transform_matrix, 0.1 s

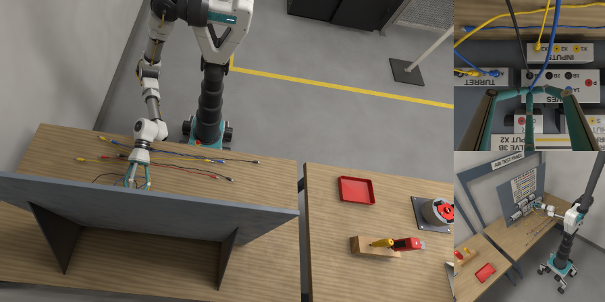R 676 -240 962, 97 1 -24, 11 87 49, 2, tips 0 -7 199, 7 5 197, -6 3 196. Base. Camera 911 23 1964, -45 7 -89, -10 99 13
matrix: -0.214 0.115 0.970 0.676 0.499 0.867 0.008 -0.240 -0.840 0.485 -0.242 0.962; gripper: 0.002; thumb: 0.000 -0.007 0.199; index: 0.007 0.005 0.197; middle: -0.006 0.003 0.196
base: 0.000 0.000 0.000

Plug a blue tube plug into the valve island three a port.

matrix: -0.213 0.114 0.970 0.685 0.498 0.867 0.008 -0.240 -0.841 0.485 -0.242 0.965; gripper: 0.008; thumb: 0.000 0.008 0.194; index: -0.010 -0.008 0.188; middle: 0.010 -0.007 0.188
